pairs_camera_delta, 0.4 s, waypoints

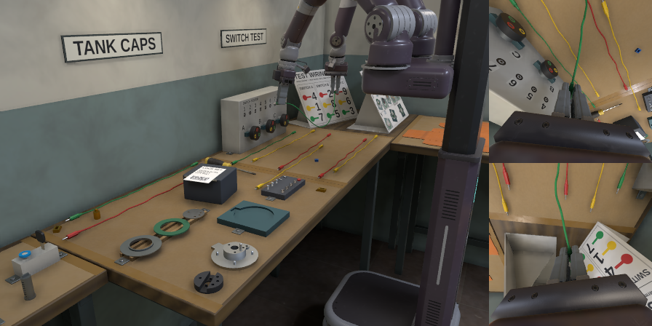R 403 -323 1793, 6 87 48, -97 -7 25, 10. L 141 -241 1569, -15 95 28, 22 31 -93, 10. Base. Camera 468, -2 -95 -32

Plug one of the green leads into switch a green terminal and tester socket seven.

R: position x=-105 y=+19 z=-66 rotation rx=-0.4 ry=-25.4 rz=-9.2 grip=-10 | L: position x=-18 y=+16 z=-35 rotation rx=+0.2 ry=+15.8 rz=+5.3 grip=-9
